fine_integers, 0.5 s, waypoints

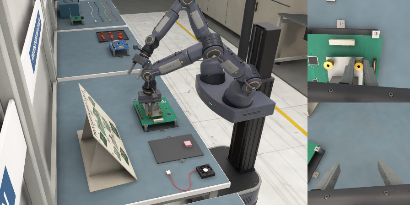R 544 -237 115, 60 22 -77, 34 -94 0, 78. L 560 118 67, 0 0 -100, 99 -12 0, 17. Base. Camera 957 1341 908, -28 -81 -52, -95 32 0
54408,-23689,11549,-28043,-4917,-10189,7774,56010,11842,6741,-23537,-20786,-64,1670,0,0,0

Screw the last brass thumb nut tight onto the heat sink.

54384,-23664,11573,-28046,-4923,-10193,7774,55967,11897,6692,-30980,-5228,-66,48,-8,8,1
